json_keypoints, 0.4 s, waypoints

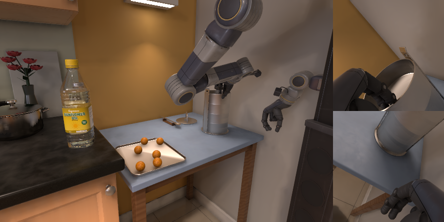R 258 -105 107, -16 -5 -99, 95 26 -17, 25, tips 15 26 124, 23 67 125, 6 67 125, -10 40 66, -21 39 59. L 470 43 223, 37 2 -93, -93 -2 -37, 0, tips 14 -40 124, 25 -54 126, 7 -55 126, -10 -43 55, -22 -42 51. Base. Camera -450 499 403, 95 -16 -26, -17 -99 0
{"right": {"points": [277.5, -99.0, 225.7, 236.7, -110.9, 111.2, 279.9, -99.1, 103.6], "thumb": [15.1, 26.4, 124.2], "index": [23.5, 66.5, 125.2], "middle": [5.8, 67.1, 125.2], "ring": [-10.3, 40.4, 65.9], "little": [-21.3, 38.7, 59.3]}, "left": {"points": [425.4, 40.7, 334.9, 460.6, 42.5, 219.8, 479.2, 42.9, 227.2], "thumb": [14.0, -40.0, 123.5], "index": [25.3, -53.8, 125.7], "middle": [7.1, -55.4, 125.5], "ring": [-10.1, -43.3, 55.5], "little": [-22.0, -41.8, 50.7]}, "base": [0.0, 0.0, 0.000]}

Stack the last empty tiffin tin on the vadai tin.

{"right": {"points": [277.4, -99.0, 225.7, 236.8, -110.8, 111.2, 279.8, -99.1, 103.6], "thumb": [15.1, 26.2, 123.9], "index": [23.5, 67.2, 125.9], "middle": [5.7, 67.6, 125.3], "ring": [-10.4, 40.5, 65.4], "little": [-20.9, 38.7, 59.3]}, "left": {"points": [425.0, 40.8, 345.3, 450.1, 42.4, 226.1, 489.2, 43.0, 241.7], "thumb": [14.8, -25.5, 123.5], "index": [23.8, -67.5, 124.6], "middle": [6.4, -69.0, 124.5], "ring": [-10.1, -41.3, 59.5], "little": [-22.0, -39.8, 54.7]}}
